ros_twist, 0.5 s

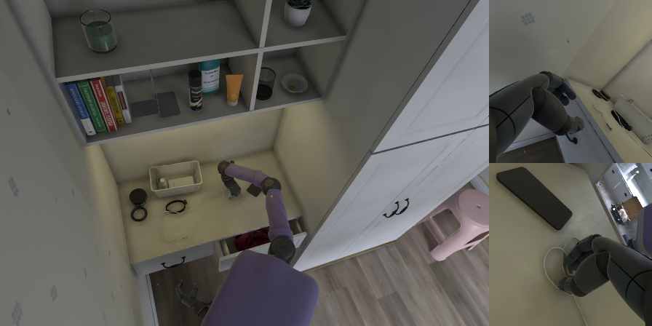R 457 -579 21, 27 -6 -96, -94 20 -28, 26, tips 17 19 106, 26 61 106, 7 61 106. L 400 -27 62, 54 -82 -21, -84 -55 0, 36, tips 17 -15 106, 26 -66 107, 7 -66 107. Camera 118 291 1688, 18 -53 -83, -89 -44 9

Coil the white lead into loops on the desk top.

right_twist: {linear: {x: -0.030, y: 0.020, z: -0.003}, angular: {x: 0.00, y: 0.02, z: -0.24}}
right_gripper: {position: 0.027}
right_thumb: {thumb_x: 0.000, thumb_y: 0.000, thumb_z: 0.000}
right_index: {index_x: 0.000, index_y: 0.002, index_z: 0.001}
right_middle: {middle_x: 0.000, middle_y: 0.000, middle_z: 0.000}
left_twist: {linear: {x: 0.000, y: 0.000, z: 0.000}, angular: {x: 0.00, y: 0.00, z: 0.00}}
left_gripper: {position: 0.036}
left_thumb: {thumb_x: 0.000, thumb_y: 0.000, thumb_z: 0.000}
left_index: {index_x: 0.000, index_y: 0.000, index_z: 0.000}
left_middle: {middle_x: 0.000, middle_y: 0.000, middle_z: 0.000}
